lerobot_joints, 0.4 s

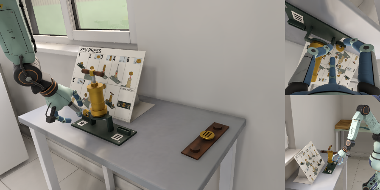R joints -33 24 129 70 -25 -123, 429 199 99, 56 -3 -83, 16 99 7, 44, tips 0 -8 146, 35 20 147, -36 21 147. Torso joints 269. Base. Camera -107 -400 470, 79 47 -39, 48 -88 -8
{"j1.pos": -33.4, "j2.pos": 23.5, "j3.pos": 129.2, "j4.pos": 70.5, "j5.pos": -24.8, "j6.pos": -122.5, "grip.pos": 31, "thumb_x.pos": 0.0, "thumb_y.pos": -7.8, "thumb_z.pos": 146.5, "index_x.pos": 35.3, "index_y.pos": 20.4, "index_z.pos": 146.9, "middle_x.pos": -35.7, "middle_y.pos": 20.7, "middle_z.pos": 146.6, "t1.pos": 269.4, "forward.pos": 0.0, "left.pos": 0.0, "turn_left.pos": 0.0}

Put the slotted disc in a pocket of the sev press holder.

{"j1.pos": -22.3, "j2.pos": 17.9, "j3.pos": 136.2, "j4.pos": 34.4, "j5.pos": -16.0, "j6.pos": -124.5, "grip.pos": 31, "thumb_x.pos": 0.0, "thumb_y.pos": -7.8, "thumb_z.pos": 146.5, "index_x.pos": 35.3, "index_y.pos": 20.5, "index_z.pos": 146.8, "middle_x.pos": -36.0, "middle_y.pos": 20.4, "middle_z.pos": 147.0, "t1.pos": 269.4, "forward.pos": 0.2, "left.pos": 0.1, "turn_left.pos": 0.0}
